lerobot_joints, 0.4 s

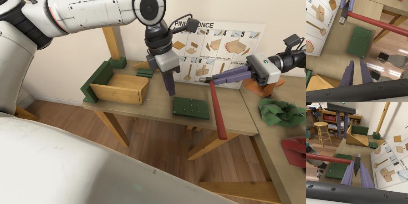R joints 72 32 -55 54 -58 91 -78, 564 -112 123, -15 85 -50, 98 17 0, 21. L joints 103 36 -87 110 101 -80 20, 433 59 126, 11 -26 -96, -81 -58 6, 21. Torso joints 293. Base. Head 20 52. Camera 141 25 415, 58 21 -79, 34 -94 0
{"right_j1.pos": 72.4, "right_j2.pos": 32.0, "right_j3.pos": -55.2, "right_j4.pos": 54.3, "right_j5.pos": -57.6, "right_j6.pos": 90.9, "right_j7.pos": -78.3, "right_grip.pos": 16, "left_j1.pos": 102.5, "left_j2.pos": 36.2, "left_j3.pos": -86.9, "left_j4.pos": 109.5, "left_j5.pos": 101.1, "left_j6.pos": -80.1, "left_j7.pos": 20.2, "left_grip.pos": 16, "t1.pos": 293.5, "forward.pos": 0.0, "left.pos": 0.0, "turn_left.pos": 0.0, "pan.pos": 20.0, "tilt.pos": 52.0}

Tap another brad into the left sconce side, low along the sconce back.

{"right_j1.pos": 72.5, "right_j2.pos": 31.7, "right_j3.pos": -55.3, "right_j4.pos": 53.7, "right_j5.pos": -57.5, "right_j6.pos": 91.1, "right_j7.pos": -78.2, "right_grip.pos": 0, "left_j1.pos": 96.7, "left_j2.pos": 31.1, "left_j3.pos": -85.6, "left_j4.pos": 107.2, "left_j5.pos": 98.7, "left_j6.pos": -73.8, "left_j7.pos": -2.0, "left_grip.pos": 16, "t1.pos": 293.4, "forward.pos": 0.0, "left.pos": 0.1, "turn_left.pos": 0.0, "pan.pos": 19.9, "tilt.pos": 52.0}
